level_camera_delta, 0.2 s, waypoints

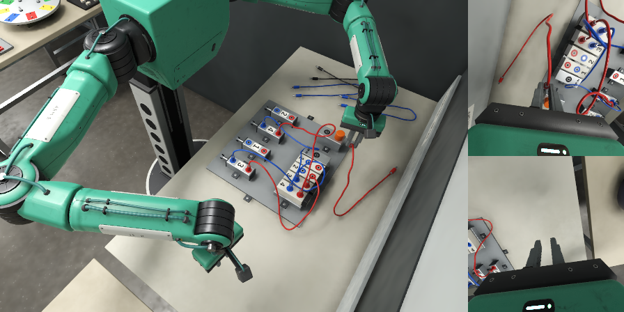R -36 744 222, 2 100 0, -69 1 -73, 20. L 363 763 578, 0 100 -4, -93 1 37, 11. Base. Camera 956, 0 82 57, 100 1 0

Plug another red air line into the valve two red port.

R501498499500500500500 L452505484474487509489 B500500500
